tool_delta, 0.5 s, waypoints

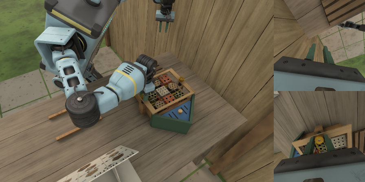R 51 707 548, 0 100 0, -42 0 91, 33. L 187 650 1049, 1 100 0, -99 1 14, 26. Base. Camera 1651, 2 77 63, 100 -2 0

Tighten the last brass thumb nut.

R500500501500500499488 L500500500499501500500 B500500500
